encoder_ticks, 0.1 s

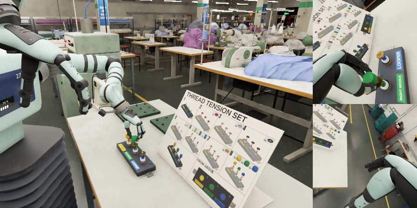R joints 105 95 -65 111 -117 98 -166, 467 -310 1225, 0 0 -100, 100 0 0, 81, tips 13 -10 103, 18 89 104, 3 90 105. L joints 68 63 -76 126 58 -79 101, 461 145 899, 3 -1 -100, -98 20 -3, 19, tips 13 -22 105, 20 -54 106, 5 -54 106. Torso joints 253. Base. Camera 664 -575 1336, -14 92 -37, 99 15 -1
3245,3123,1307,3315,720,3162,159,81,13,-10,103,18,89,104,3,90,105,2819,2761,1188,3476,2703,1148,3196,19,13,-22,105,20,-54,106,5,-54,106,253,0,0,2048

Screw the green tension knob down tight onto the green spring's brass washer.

3245,3123,1307,3315,720,3162,159,81,13,-10,103,18,89,104,3,90,105,2811,2752,1185,3471,2689,1148,3200,4,13,-35,102,19,-46,104,5,-48,104,253,0,0,2048
